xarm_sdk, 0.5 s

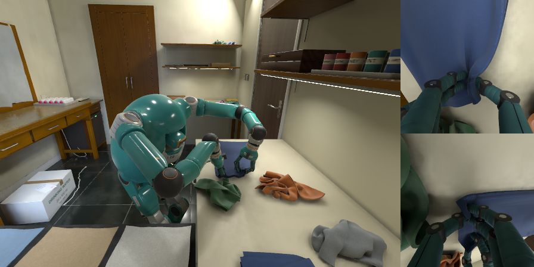R 393 62 821, 12 42 -90, -59 76 27, 0, tips 0 -4 145, 12 8 145, -12 5 147. L 469 140 822, -26 0 -96, 96 4 -26, 12, tips 0 19 146, 12 -8 147, -12 -12 147. Base. Camera 691 -694 1347, -46 81 -36, 86 50 1
right.set_servo_cartesian([393.1, 62.3, 821.3, 163.1, 19.7, -148.1])
right.set_gripper_position(0)
right.move_thumb(0.0, -3.5, 144.9)
right.move_index(11.5, 8.4, 145.2)
right.move_middle(-11.5, 4.6, 147.3)
left.set_servo_cartesian([468.8, 139.6, 822.0, -164.7, -0.5, 92.0])
left.set_gripper_position(83)
left.move_thumb(0.0, 19.1, 145.6)
left.move_index(11.5, -8.5, 146.9)
left.move_middle(-11.5, -12.1, 146.8)
base.move(0.0, 0.0, 0.0)

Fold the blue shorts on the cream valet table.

right.set_servo_cartesian([393.5, 61.7, 820.5, 163.3, 19.7, -148.0])
right.move_thumb(0.0, 24.4, 126.0)
right.move_index(11.5, -9.7, 135.5)
right.move_middle(-11.5, -19.9, 133.3)
left.set_servo_cartesian([465.7, 139.2, 821.1, -164.3, -0.6, 91.9])
left.set_gripper_position(0)
left.move_thumb(0.0, 8.9, 145.2)
left.move_index(11.5, -0.4, 146.9)
left.move_middle(-11.5, -1.7, 146.2)
base.move(-0.1, 0.0, 0.0)
